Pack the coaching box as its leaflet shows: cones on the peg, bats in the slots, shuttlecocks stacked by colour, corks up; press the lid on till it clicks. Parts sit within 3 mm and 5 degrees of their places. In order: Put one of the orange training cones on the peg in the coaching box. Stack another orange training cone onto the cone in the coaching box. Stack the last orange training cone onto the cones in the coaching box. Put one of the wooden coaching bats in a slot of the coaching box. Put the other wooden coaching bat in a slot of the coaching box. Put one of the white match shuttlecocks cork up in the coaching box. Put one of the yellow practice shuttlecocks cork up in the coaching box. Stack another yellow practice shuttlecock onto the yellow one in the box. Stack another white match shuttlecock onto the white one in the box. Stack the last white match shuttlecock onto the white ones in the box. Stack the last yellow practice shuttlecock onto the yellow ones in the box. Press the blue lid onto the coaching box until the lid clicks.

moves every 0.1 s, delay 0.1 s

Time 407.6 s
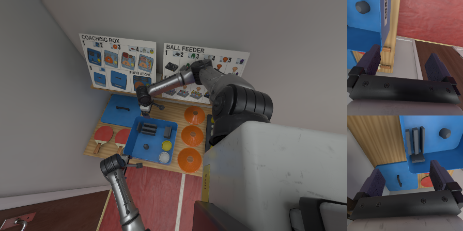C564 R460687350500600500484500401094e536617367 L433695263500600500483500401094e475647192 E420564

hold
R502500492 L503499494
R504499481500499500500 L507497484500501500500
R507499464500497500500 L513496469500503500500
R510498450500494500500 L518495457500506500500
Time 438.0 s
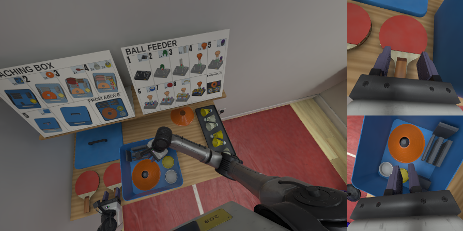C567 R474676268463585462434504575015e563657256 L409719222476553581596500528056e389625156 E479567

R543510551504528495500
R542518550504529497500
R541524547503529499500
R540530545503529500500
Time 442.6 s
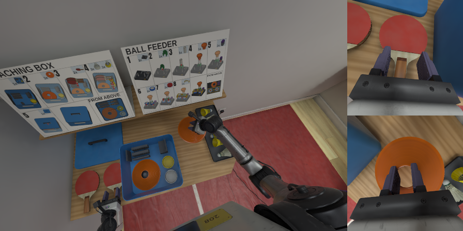C567 R529693312450584519532498595026e602653239 L409720222476553581596500528056e389625156 E479567

R501468443499471493500e530484503
R492469444498470494500
R480472450497470496500
R468475457497471498500
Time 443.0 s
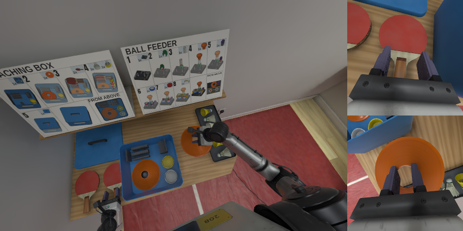C567 R529679288455589499492497600026e614647239 L409719222476553581596500528056e389625156 E479567

R454480467497471500500
R443485475496469501500
R438489479495469503500
R437491480495469505500
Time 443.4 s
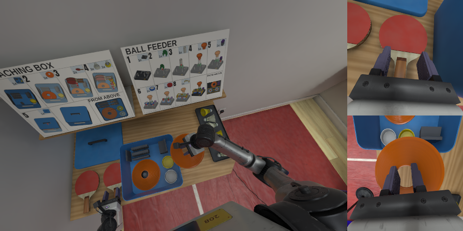C567 R512671273462589477451502587026e601651251 L409719222476553581596500528056e389625156 E479567

R439495477495471506500
R440499474495475506500
R442504470496482505500
R445509467497489504500
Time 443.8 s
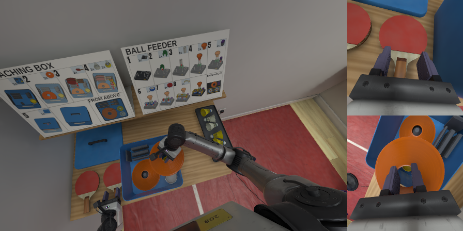C567 R485669263470584456419502559026e574655260 L409719222476553581596500528056e389625156 E479567

R447512467499495503500
R450511469
R461508476
R474506483
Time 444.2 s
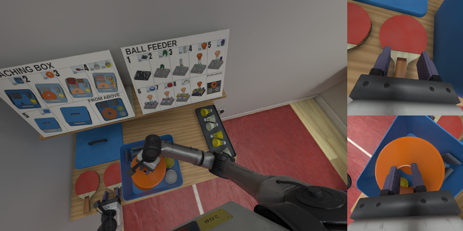C567 R463673249472582450413500550026e553656256 L409719222476553581596500528056e389625156 E479567

R488504492
R496501498
R500500501500500500500
R500500501
